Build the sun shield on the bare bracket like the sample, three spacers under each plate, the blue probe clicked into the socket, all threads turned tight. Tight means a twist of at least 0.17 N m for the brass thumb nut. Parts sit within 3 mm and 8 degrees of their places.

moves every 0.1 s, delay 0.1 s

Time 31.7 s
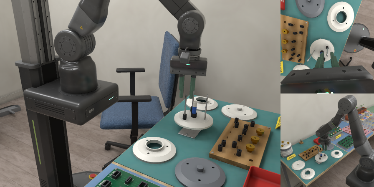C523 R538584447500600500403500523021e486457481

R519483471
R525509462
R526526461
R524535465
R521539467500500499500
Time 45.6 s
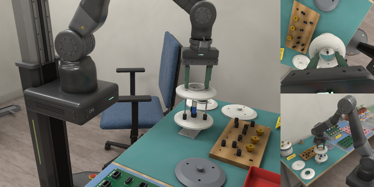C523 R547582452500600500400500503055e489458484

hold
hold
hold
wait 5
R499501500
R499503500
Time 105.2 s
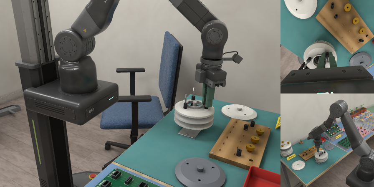C523 R556595447500600500528500404012e502467479

hold
hold
hold
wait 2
R499491500
R499477500
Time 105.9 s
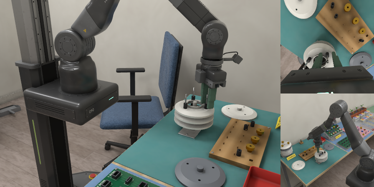C523 R556595447500600500528500404032e502467479

R498463498
R497453495
R495462482
R490486464
R487508451
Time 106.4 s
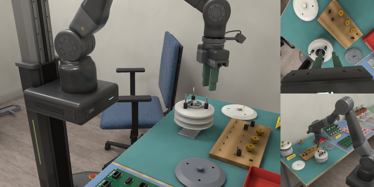C523 R555577444500600500529499404032e492461480

R486518449
R486523452
R487525454
R487527455
R488529456
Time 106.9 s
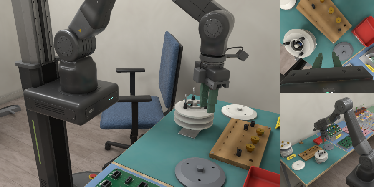C523 R548586418500600500528500404032e496467465

R488532457
R488534459
R490534466
R493532477
R496524487
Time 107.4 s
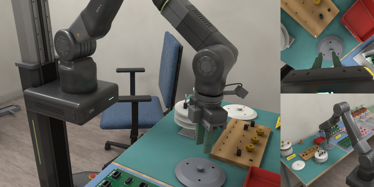C523 R542604395500600500528500404032e501480447

R498511495
hold
hold
hold
hold
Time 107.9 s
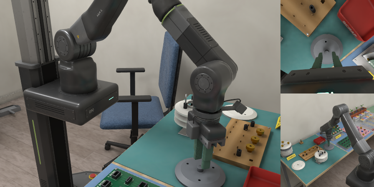C523 R541610392500600500528500404032e503484443

hold
hold
hold
R500499501
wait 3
R499507502
R499514502
R500514501
R500509500
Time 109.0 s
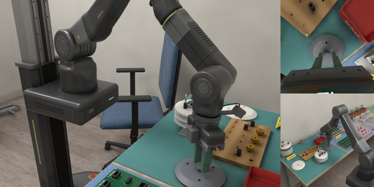C523 R541614392500600500528500404032e505486443

R499504501
hold
hold
hold
R500499501500500500480
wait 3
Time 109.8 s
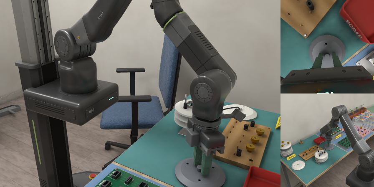C523 R541616392500600500528500404032e506488442

hold
hold
R499497500
R499486500500500500494
R499472501
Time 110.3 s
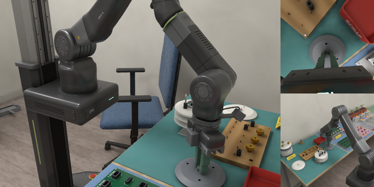C523 R541615392500600500528500404017e505487442

R499458502500501500500
R500450503500503500500
R501449509500506500500
R501451516500510500500
R501455525500513500500
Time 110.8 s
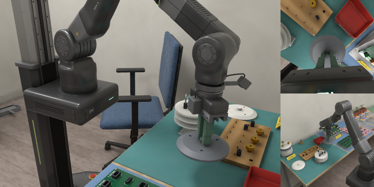C523 R541592394500600500522500402017e498476449

R502459532500514500500
R503464538500515500500
R504468541501517500500
R503473544501518500500
R503478547501518500500
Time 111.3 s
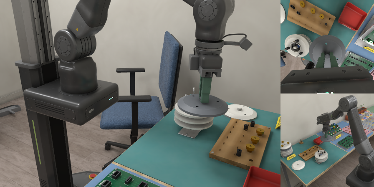C523 R543572413500600500493500400017e488462465

R504483549500517500500
R504488550500517500500
R504497551501517500500
R503506550501516500500
R503519544500513500500
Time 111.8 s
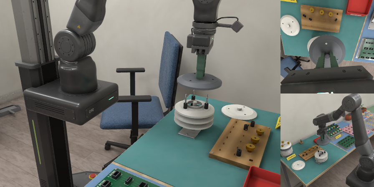C523 R546567440500600500462500408017e482455479

R502530535500511500500
R501534520501508500500
R500530508501505500500
R499518502
hold
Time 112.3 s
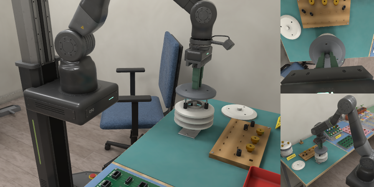C523 R547582452499600500448500415017e488458484

hold
R499499500
hold
hold
hold
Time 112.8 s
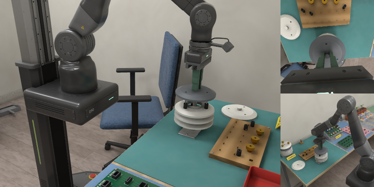C523 R547582452500600500448500415017e489459483

hold
R499499500
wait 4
R498499500
hold
hold
hold
R500500499
R500502499
R500504499
R499507500
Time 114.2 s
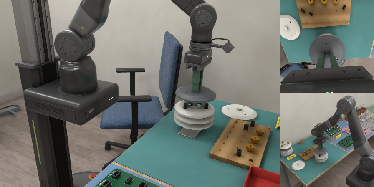C523 R547583452500600500448500415017e490459483

R499515500
R499522500
R499517500
R499508500
hold
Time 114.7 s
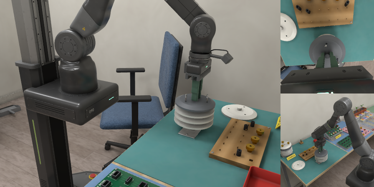C523 R547591452500600500448500415017e495462482

hold
hold
R499500501500501500510
R499500501500501500509
hold
hold
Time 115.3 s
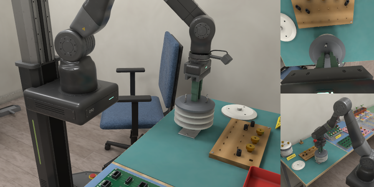C523 R547591452500600500447500415017e495462482

hold
R499499500
R499497500
R499486500
R502474500
R514469498
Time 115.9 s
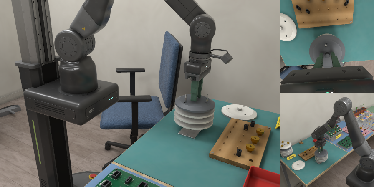C523 R547590452500600500447500415026e494461482

R527472496
R538489494
R543506493
R544518493
R542524494
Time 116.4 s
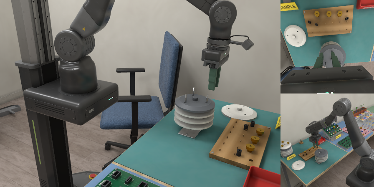C523 R563581449499600500447500415026e498464482

R539528494
R537531494
R534534494
R530535495
R521533497
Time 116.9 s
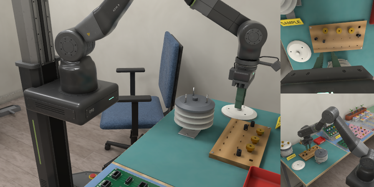C523 R584597446499600500447500415026e518482478

R512528498
R505515499
R500504500
hold
hold
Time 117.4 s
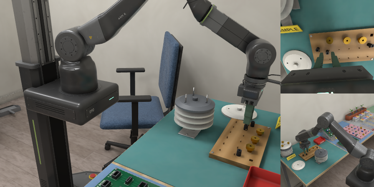C523 R591608445499600500447500415026e526492476

hold
R499507500
R498513500
R498513500
R499508500
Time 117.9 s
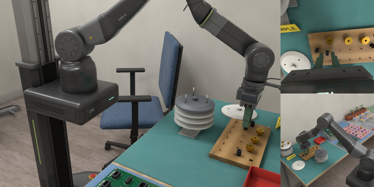C523 R591612445499600500447500415026e527493476

hold
hold
hold
R498500500500500499484
hold
R499499500
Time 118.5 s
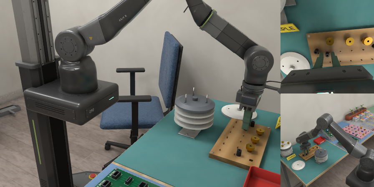C523 R590614445500600500447500415026e527495476

hold
hold
R499499500500500500496
R499491500
R498477500
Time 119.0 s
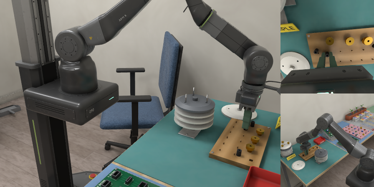C523 R590614445500600500447500415012e527494476

R494463500
R486454500
R477453501
R467457501
R460463501
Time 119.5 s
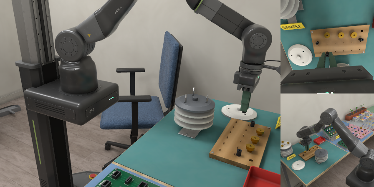C523 R585595445501600500447500415012e517481478

R454469501
R451475502
R449480503
R447484503
R446487502
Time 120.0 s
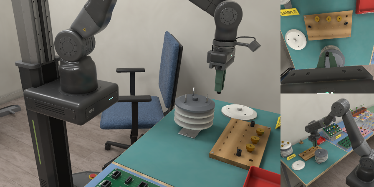C523 R561580446501600500447500415012e496463480

R451492502
R461499502
R474502501
R488501500
R497500500
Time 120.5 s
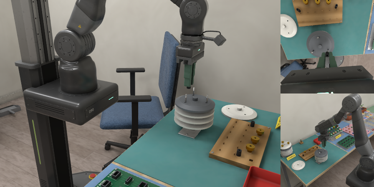C523 R538577447501600500447500415012e481455483

hold
hold
hold
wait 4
R499506501
R499511501
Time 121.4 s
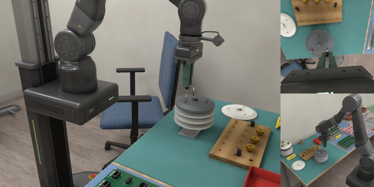C523 R538577447500600500447500415012e481455483

R499512500
R499509500
R499507500
R499507501
R499514501
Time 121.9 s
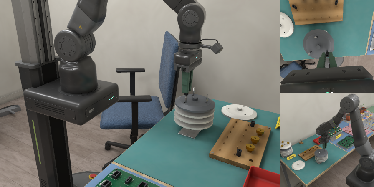C523 R538583447500600500447500415012e484456481

R499520500
R499516500
R499507500
R499502500
hold
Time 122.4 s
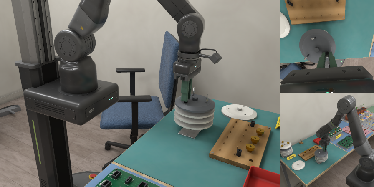C523 R538590447500600500447500415012e489459480

hold
R499500500500500500510
hold
hold
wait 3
R499492501
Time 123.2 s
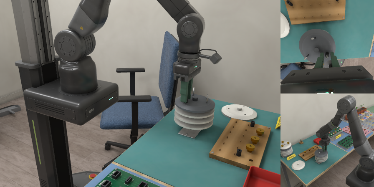C523 R538590447500600500447500415022e489459480

R499478501
R508469501
R523470501
R538482502
R547497503
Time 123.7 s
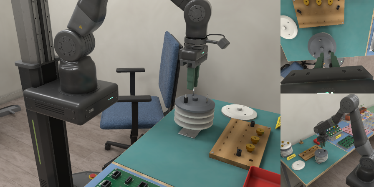C523 R545578448500600500447500415022e485457482

R551508503
R551513503
R549517503
R547520503
R546523503
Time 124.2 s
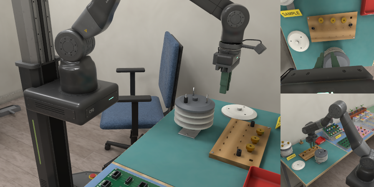C523 R572584449500600500447500415022e503468481

R545525503
R542529503
R538533502
R530535501
R519533501
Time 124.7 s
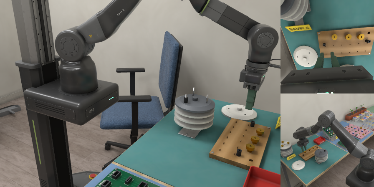C523 R595600450499600500447500415022e523487480

R509524501
R502511500
hold
hold
hold
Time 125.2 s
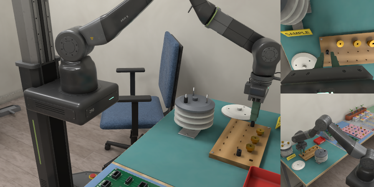C523 R599609450500600500447500415022e529496480

hold
R498506500
R498512500
R498513500
R498508499
R498504500
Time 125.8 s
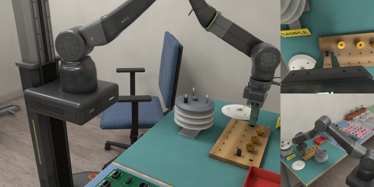C523 R599613450500600500447500415022e530498479

R499501500
hold
hold
R499499500500500500487
hold
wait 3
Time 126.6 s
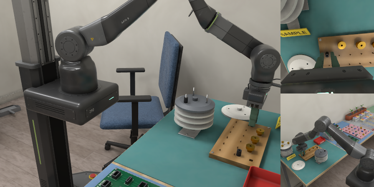C523 R598614450500600500447500415022e531499479

hold
R499496500
R498485500500500500496
R495472500
R485463503
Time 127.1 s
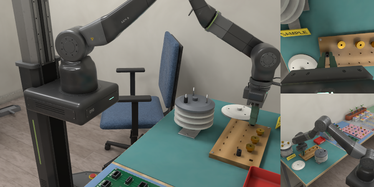C523 R598612450500600500447500415012e530497479

R474460506
R465462508
R460467508
R456471509
R455474510
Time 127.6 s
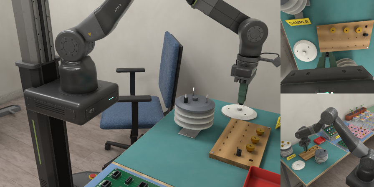C523 R584592454500600500447500415012e515478482

R454476510
R453478510
R452479510
R453482510
R460488508
